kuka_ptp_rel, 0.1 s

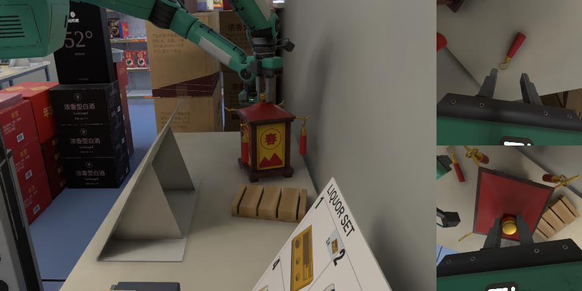R joints 91 -7 -126 53 -67 63 29, 685 71 250, 1 -1 -100, 43 -90 2, 27. L joints 72 25 -109 58 74 -56 -93, 727 270 105, 17 15 -97, -68 74 -1, 42. Torso joints 889. Base. Camera 321 -1038 528, 18 92 -35, 98 -20 -4

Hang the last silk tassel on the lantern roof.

R: PTP_REL {A1 0.02, A2 0.02, A3 0.00, A4 0.05, A5 -0.01, A6 -0.01, A7 0.02}
R: GRIP(0.0)
L: PTP_REL {A1 -1.14, A2 -0.33, A3 0.05, A4 -1.23, A5 -0.35, A6 2.20, A7 -4.29}
